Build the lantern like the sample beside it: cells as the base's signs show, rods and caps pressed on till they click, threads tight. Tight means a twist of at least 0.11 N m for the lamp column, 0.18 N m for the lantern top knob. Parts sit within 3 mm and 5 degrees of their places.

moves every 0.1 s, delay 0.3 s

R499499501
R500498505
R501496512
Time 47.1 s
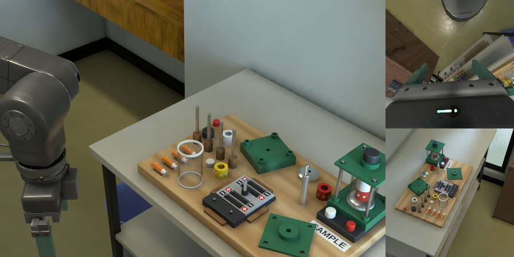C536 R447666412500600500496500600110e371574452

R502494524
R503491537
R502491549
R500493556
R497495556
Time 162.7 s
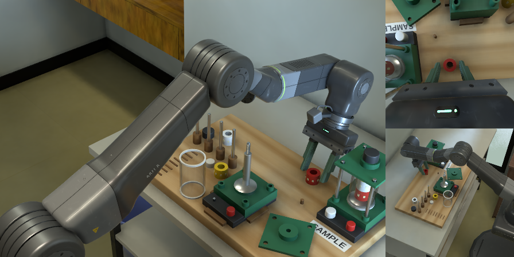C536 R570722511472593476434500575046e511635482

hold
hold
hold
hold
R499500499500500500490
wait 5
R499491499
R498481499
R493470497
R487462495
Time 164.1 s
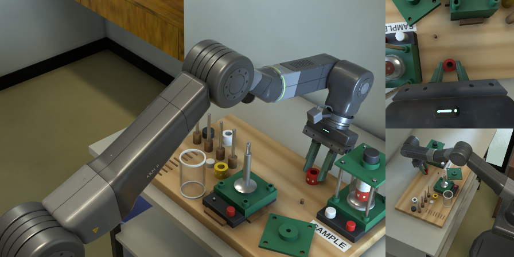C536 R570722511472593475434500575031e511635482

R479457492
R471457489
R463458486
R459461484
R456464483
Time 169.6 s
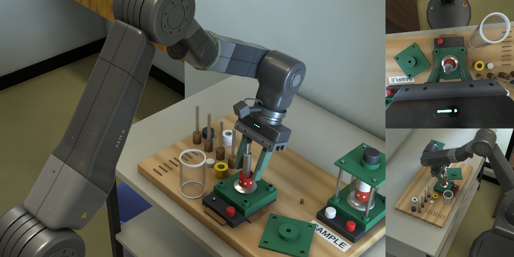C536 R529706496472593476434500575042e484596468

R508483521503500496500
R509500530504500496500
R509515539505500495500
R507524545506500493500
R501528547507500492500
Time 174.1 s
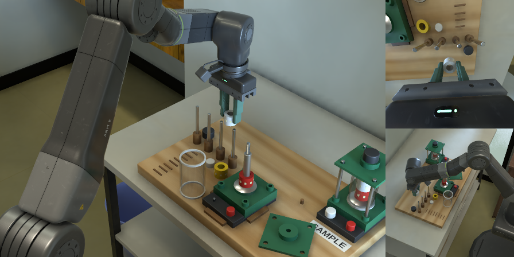C536 R523702543500600500434500575031e471599481

R507474446
R506476446
R506480450
R505485455
R504493467
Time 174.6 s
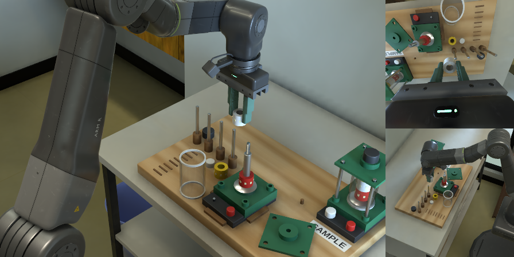C536 R527686517500600500434500575031e467584461

R502499479
R501501490
hold
hold
hold
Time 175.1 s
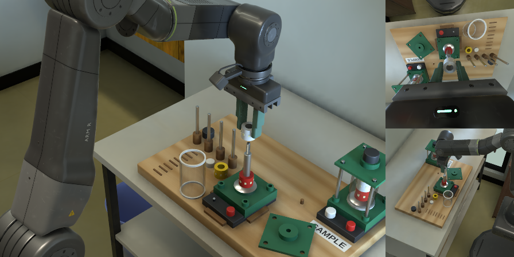C536 R529680497500600500434500575031e463579448

R499502499
R498504499
R498506499
R499507500
R500508500
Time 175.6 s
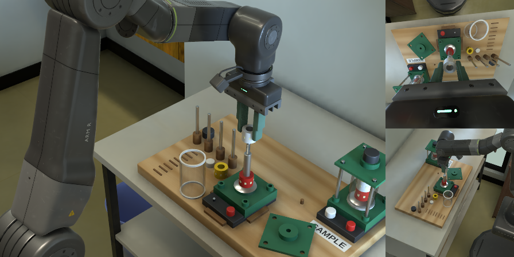C536 R529681496500600500434500575031e463579447

R500509499
R499517499
R499525499
R499528499
R499528499501500499500
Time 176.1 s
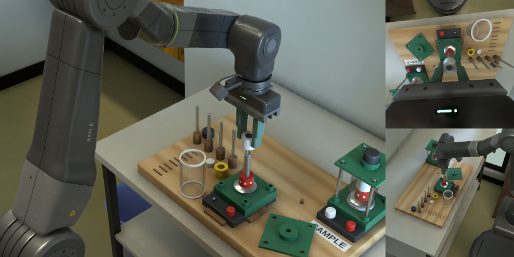C536 R529685496500600500434500575031e464579449

R499528499
R499526499
R499518499
R499508499
hold
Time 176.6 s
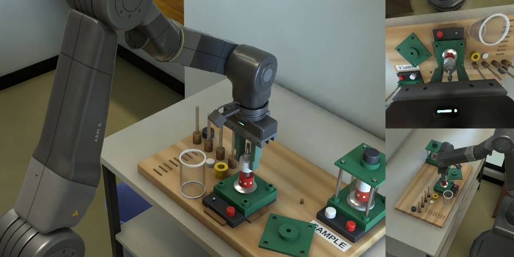C536 R529701496501600501434500575031e469583454

hold
R499499499
hold
hold
hold
R499499499500500500511
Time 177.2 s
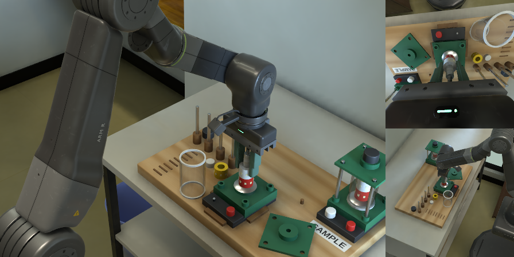C536 R529704496501600500434500575031e471584456

hold
hold
hold
R500497500
R500490500
R499480499500500500504
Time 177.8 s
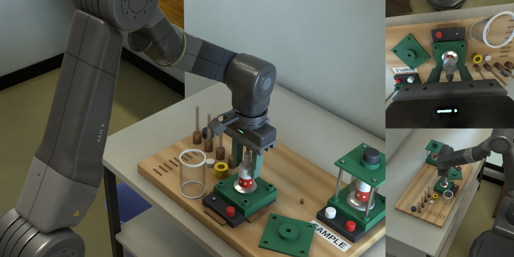C536 R529704496500600500434500575042e471584456

R499470499
R499463500500499500500
R498462502500495500500
R496467506500491500500
R492478512500489500500
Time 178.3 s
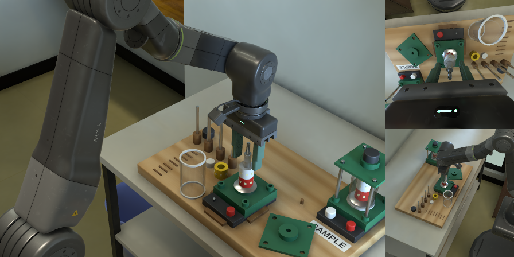C536 R529696496500600500434500575046e468582453

R488490518500488500500
R485504523500485500500
R483516526500483501500
R484526525500481501500
R487532521500479500500
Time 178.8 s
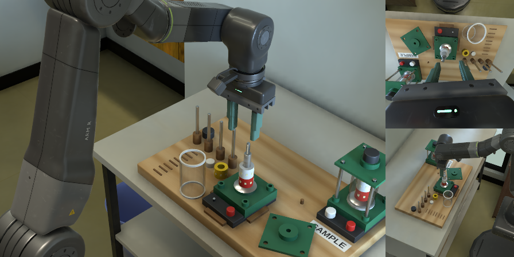C536 R526682501501600500423500563046e462579450

R489537516500478500500
R491541512500479500500
R494542508501482500500
R496537504501485500500
R498527501500490500500
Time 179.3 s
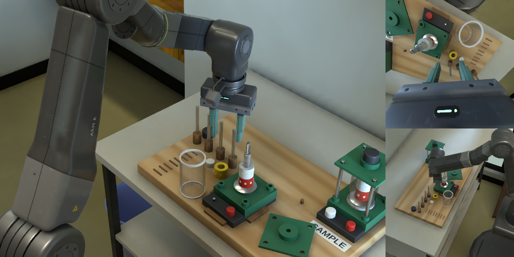C536 R518697514500600500405500531046e465584461

R499517499500495500500
R500507499
R500501499
hold
hold
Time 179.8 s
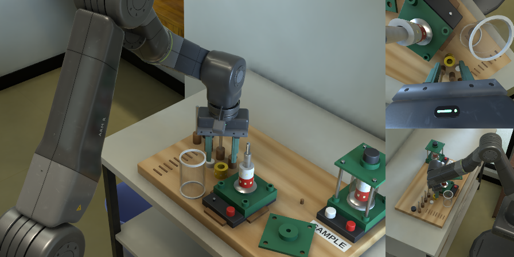C536 R517715517499600500400500507046e469591471

R500507499
R500514499
R500517499
R500514499
R499508499
hold
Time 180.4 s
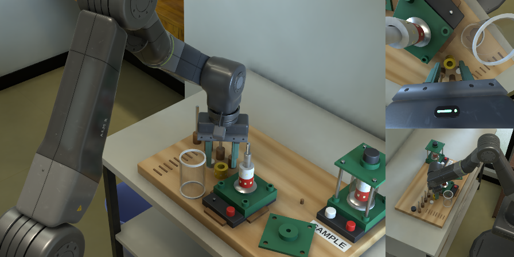C536 R517719517499600500400499507046e470593473

hold
R500499499500500499479
hold
hold
hold
